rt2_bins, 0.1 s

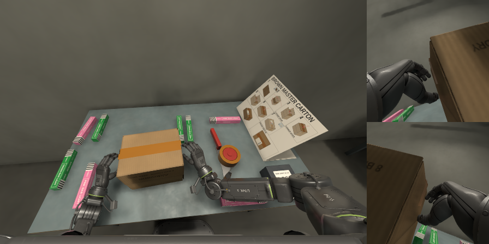R 433 -5 138, 66 63 -41, 51 1 86, 40, tips 13 13 104, 18 65 105, 4 65 105, -10 66 102, -23 68 91. L 381 281 138, 84 -35 -41, -48 -17 -86, 40, tips 13 -13 104, 18 -65 105, 3 -66 105, -10 -67 102, -23 -68 92. Base. Head 0 50. Camera 129 0 706, 64 0 -77, 0 -100 0

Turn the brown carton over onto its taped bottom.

0 127 129 128 128 128 128 128 128 128 128 128 128 128 128 128 128 128 128 128 128 128 128 128 128 128 128 128 128 128 128 128 128 128 128 128 128 128 128 128 128 128 128 128 128 128 128 128 128 128
